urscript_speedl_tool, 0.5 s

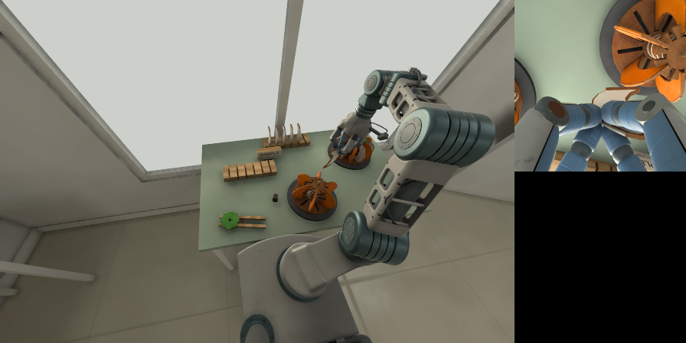R 345 508 500, -9 100 -4, -97 -8 23, 6, tips 0 -10 157, 14 0 158, 0 15 157, -10 0 158. Base. Camera 724, 0 80 60, 100 0 0

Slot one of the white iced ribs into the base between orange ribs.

speedl(in_tool([0.058, -0.011, 0.154, 0.01, 0.01, -0.17]), a=5)
rq_move(255)
set_thumb([0.000, 0.000, 0.000])
set_index([0.000, 0.000, 0.000])
set_middle([0.000, 0.000, 0.000])
set_ring([0.000, 0.000, 0.000])
set_base([0.000, 0.000, 0.000])
